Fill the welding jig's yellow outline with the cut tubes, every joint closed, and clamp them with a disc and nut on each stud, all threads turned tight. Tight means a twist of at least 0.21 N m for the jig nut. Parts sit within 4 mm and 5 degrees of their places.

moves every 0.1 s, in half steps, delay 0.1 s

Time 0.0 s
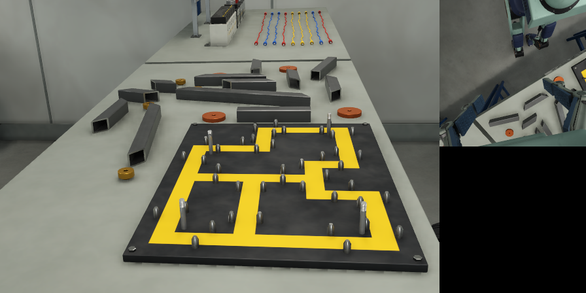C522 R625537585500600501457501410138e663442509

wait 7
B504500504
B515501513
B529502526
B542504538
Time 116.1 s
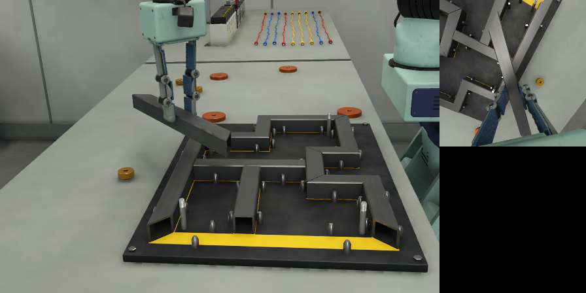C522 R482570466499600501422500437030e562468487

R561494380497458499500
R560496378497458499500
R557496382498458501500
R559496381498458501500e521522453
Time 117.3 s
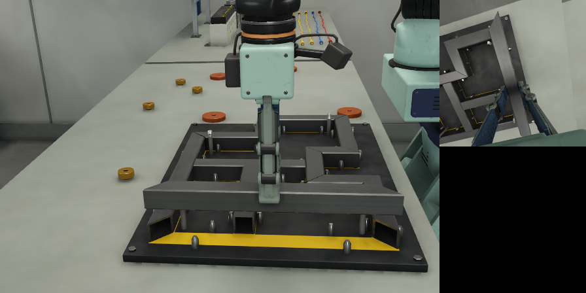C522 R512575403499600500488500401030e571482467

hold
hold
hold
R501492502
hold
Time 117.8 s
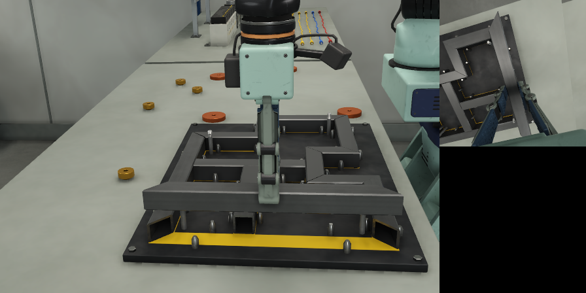C522 R512575404499600500488500401030e571482467

hold
hold
R503512501
R503526501
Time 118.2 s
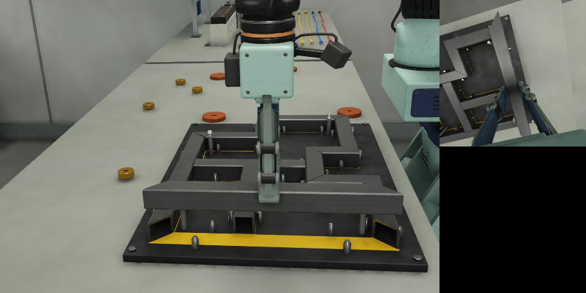C522 R512576404499600500488499401030e571482467

R503530501
R501524502
R500520504
R499518507
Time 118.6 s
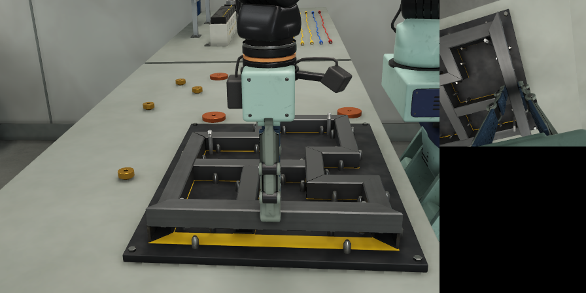C522 R512583404499600500488500401030e570484465

R501518506
R501516502
R500512500
R500508500
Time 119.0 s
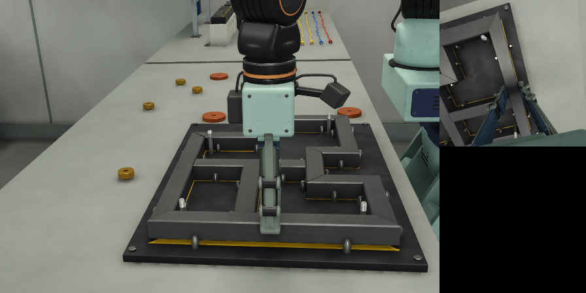C522 R512588405499600500488500401030e569485465

hold
hold
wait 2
R501500502500500500510
R501500502500500500508
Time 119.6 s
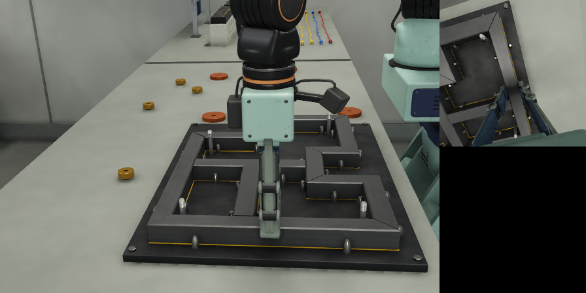C522 R512588405499600500488500401030e569485465

hold
R500502500
R500486500
R500458500
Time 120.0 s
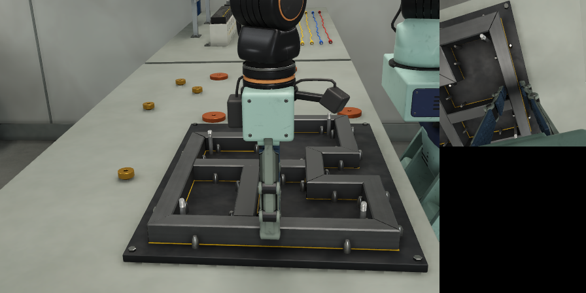C522 R513588405499600500488500401038e569485465

R498438523
R497440566
R492454605
R491478625
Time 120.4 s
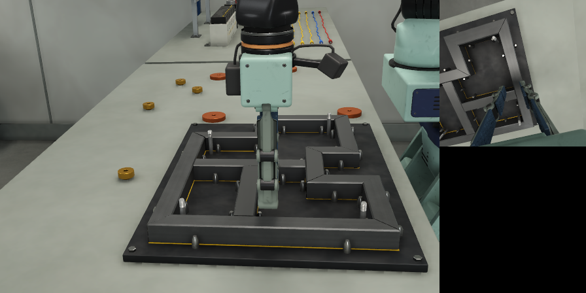C522 R512576414499600499488499401038e572472474

R490496632502500499532e514440560
R490502637
R490500637
R490500637
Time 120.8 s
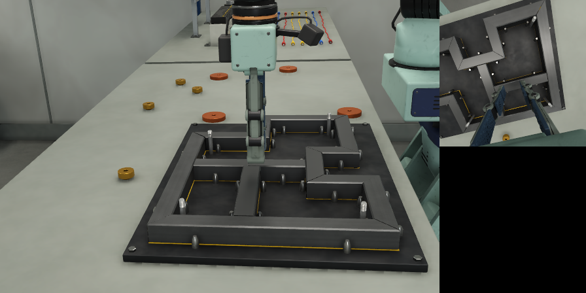C522 R510575444499600499488499401050e575460489

R491500634
R490500637
R488498638
R489500635
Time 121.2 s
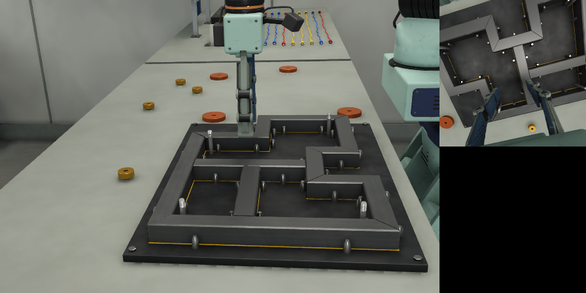C522 R507574474499600499488499401070e575453502

R489500635
R489500635
R489500635e496492538
R491500634
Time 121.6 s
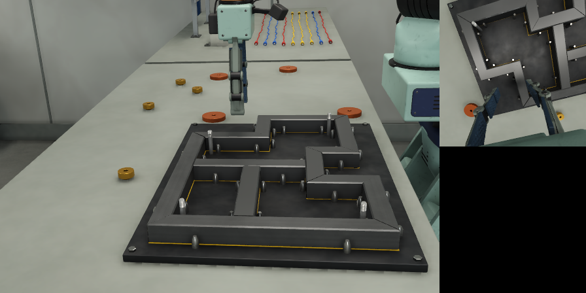C522 R505574504499600500488500401070e575450513

R490500632
R490500637
R490500637
R490500632
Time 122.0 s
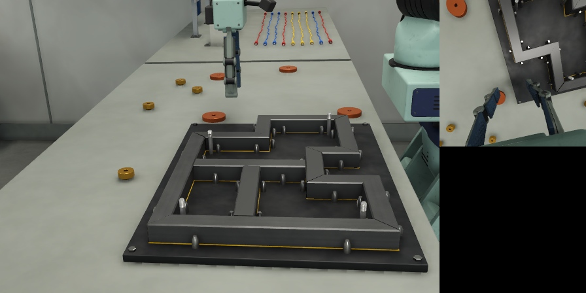C522 R503574534500600500488500401070e571450522

R490500637
R488500638
R490500637
R489500635
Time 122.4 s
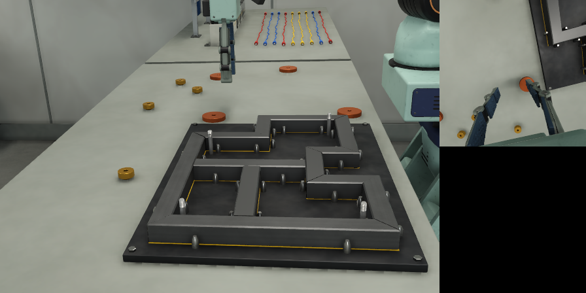C522 R501574564500600500488500401070e563453532

R489500635e459528547
R490500637e457534553
R491500634
R490500632
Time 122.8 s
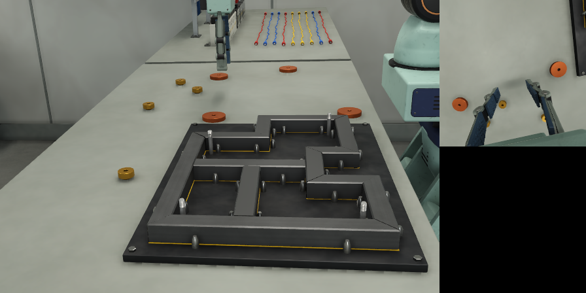C522 R499574594500600500488500401070e554461545

R490502637
R489502635
R489506635
R490520628
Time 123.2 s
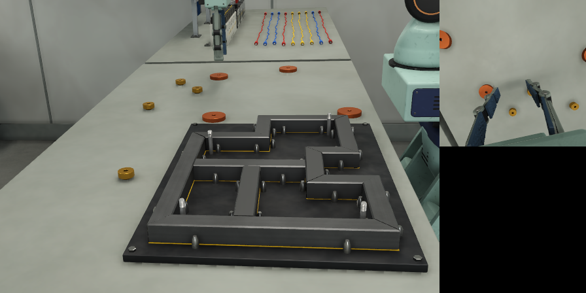C522 R496575624501600500488500401070e547473563

R491534603
R496542563
R496534529
hold
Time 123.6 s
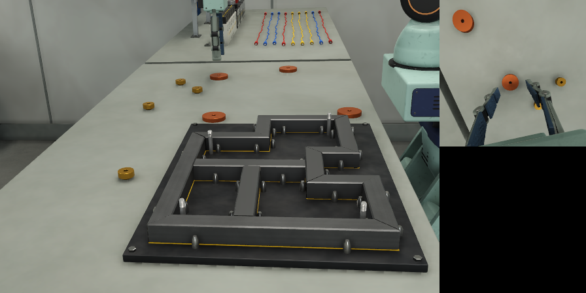C522 R495582643501600500488500401070e544486576

R498502501
hold
hold
hold
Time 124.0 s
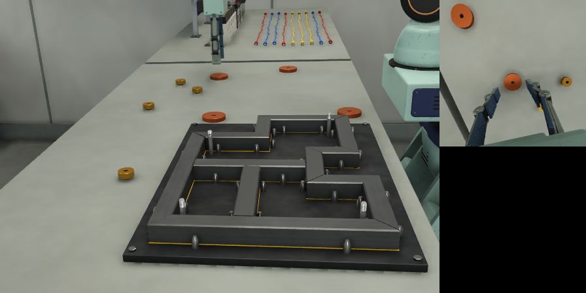C522 R495583644500600501488501401070e544486576

R500524500
R498550501
R500560500e485526505
R500548500e487520502
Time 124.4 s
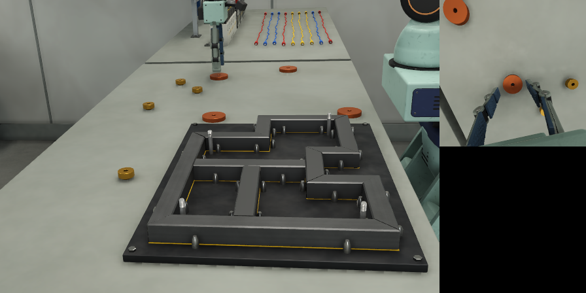C522 R495592644500600501488501401070e542489576

R500528500e494512501
hold
hold
R499498498500500500460
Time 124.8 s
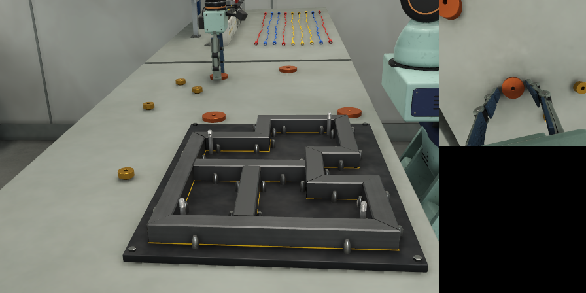C522 R495595644500600501488501401070e541491577

R499500498500500500460
R500500500500500500460
R500500500500500500460
R500500500500500500490
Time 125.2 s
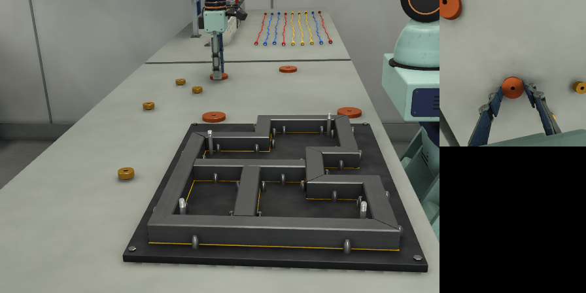C522 R495595644500600501488501401054e541491577

R500500500500500500490
R500500500498500501490
hold
R500500500500500500500
